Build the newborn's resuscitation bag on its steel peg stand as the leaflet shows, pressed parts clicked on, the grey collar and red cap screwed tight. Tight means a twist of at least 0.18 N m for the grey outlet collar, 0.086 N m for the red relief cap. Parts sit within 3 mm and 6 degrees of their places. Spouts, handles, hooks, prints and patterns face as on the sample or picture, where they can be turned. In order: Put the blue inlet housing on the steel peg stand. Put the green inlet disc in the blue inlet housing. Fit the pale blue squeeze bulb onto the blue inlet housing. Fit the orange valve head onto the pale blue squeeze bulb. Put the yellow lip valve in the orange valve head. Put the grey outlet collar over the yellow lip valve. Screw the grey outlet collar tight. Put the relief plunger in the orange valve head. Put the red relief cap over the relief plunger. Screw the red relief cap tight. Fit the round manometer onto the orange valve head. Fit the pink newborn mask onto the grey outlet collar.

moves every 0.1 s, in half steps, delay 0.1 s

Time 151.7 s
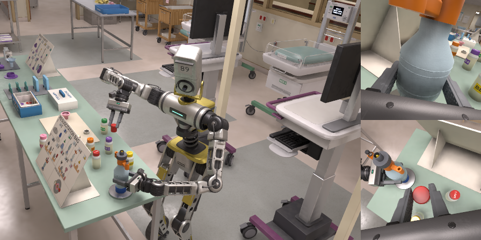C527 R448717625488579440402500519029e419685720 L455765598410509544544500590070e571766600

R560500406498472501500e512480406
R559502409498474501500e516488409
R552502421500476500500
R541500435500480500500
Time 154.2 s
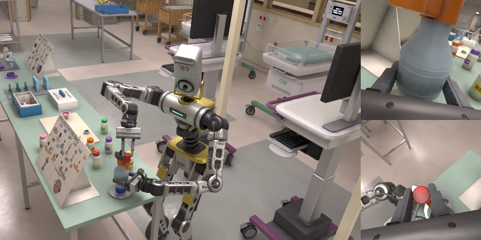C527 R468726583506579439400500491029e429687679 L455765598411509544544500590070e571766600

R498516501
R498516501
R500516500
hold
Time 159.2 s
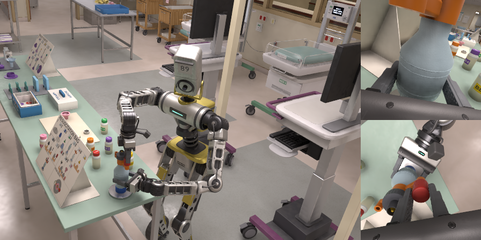C527 R467732585500600500511500401028e455689655 L455765598411509544544500590070e571766600

R500502500500606500500e503490501
R500502500500606500500
R500500500500604500500
R500500500500604500500
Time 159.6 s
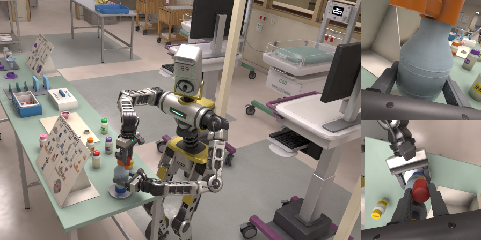C527 R467732585500600500436500423028e456688655 L455765598410509544544500590070e571766600

R500500500500604500500
R501502502500604500500
R501502502500604500500
R500502500502604499500
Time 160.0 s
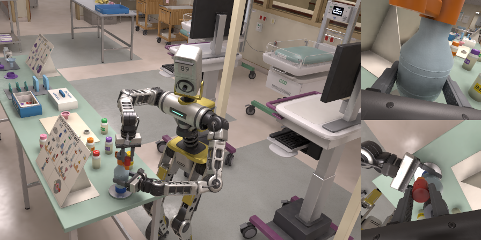C527 R467732585500600499400500491028e456687655 L455765598410509544544501590070e572766600

R500502500502606499500
R501500502500606500500
R501500502500604500500
R500500500500604500500
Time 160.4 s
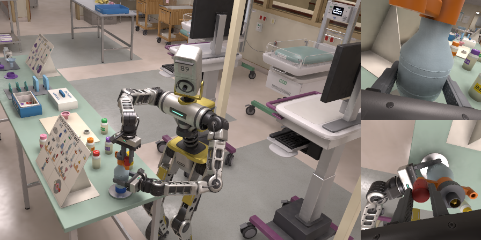C527 R467732585500600500424500566028e456686656 L455765598410509544544500590070e572766600

R500502500500604500500
R500500500500604500500
R500500500500606500500
R500500500500606500500
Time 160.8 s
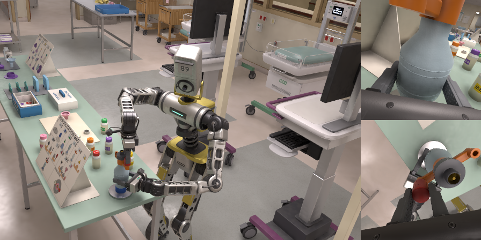C527 R467732585500600500494500600028e457685656 L455765598410508544544500590070e572766600

R501500502500596500500
R500500500500560500500
R500500500
hold
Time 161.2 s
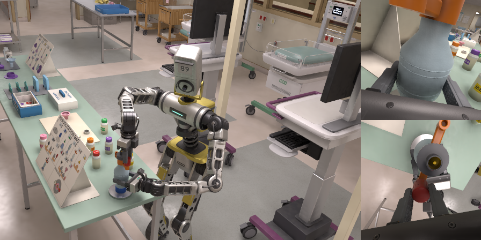C527 R467732585500600500540500592028e457684656 L455765598410508544544500590070e571766600

R500500500500500500500
R500500500500500500510
R500500500500500500509
hold
hold
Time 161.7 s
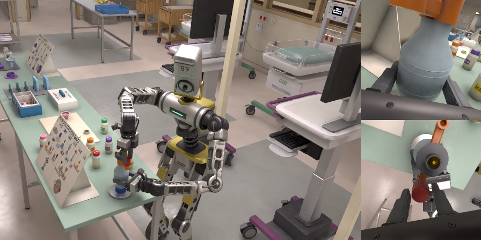C527 R467732585500600500540500592037e457684656 L455765598410509544544500590070e571766600

R500500500
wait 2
R500500500500456500500
R500500500500412500500
R500500500500396500500
R500500500500396500500
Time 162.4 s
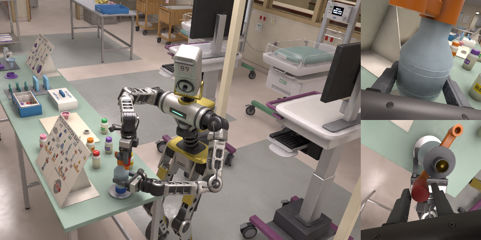C527 R467732585500600500498500600037e456685656 L455765598410509544544500590070e571766600

R500500500500396500500
R500500500500396500500
R500500500500396500500
R500500500500394500500e500498500
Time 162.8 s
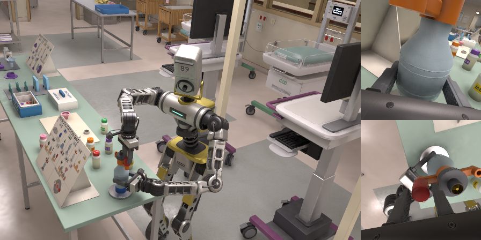C527 R467732585500600500427500569037e456686655 L455765598410509544544500590070e571766600

R500500500500394500500
R500500500500396500500
R500502500500396500500
R500500500500396500500
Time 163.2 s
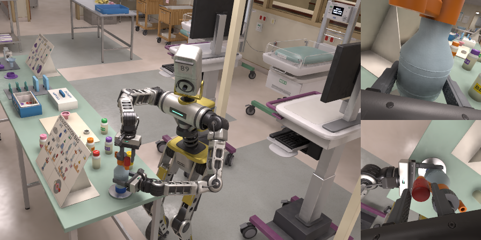C527 R467732585500600500401500486037e456687655 L455765598410509544544500590070e571766600

R500500500500396500500
R500500500500396500500
R500500500500396500500
R500500500500394500500
